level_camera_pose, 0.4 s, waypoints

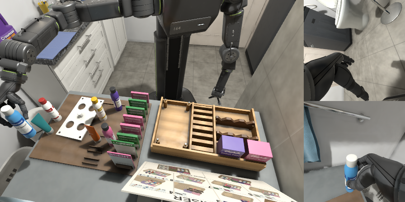R -425 413 271, 29 84 -47, -77 -8 -63, 27, tips 13 18 104, 20 59 106, 5 57 105, -8 35 48, -18 34 43. L 463 1036 874, -25 87 42, -88 -3 -47, 81, tips 13 10 103, 18 -89 104, 3 -90 105, -11 -90 102, -24 -88 86. Base. Camera 1428, -3 78 63, 100 4 0
R394603318529584453423492437027t500500500i500500500m500500500r500500500l500500500 L616759468475587542412497453081t500500500i500500500m500500500r500500500l500500500 B500500500

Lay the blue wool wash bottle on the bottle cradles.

R416601318519586453444471422013t502519495i499490498m500492497r499501499l500499500
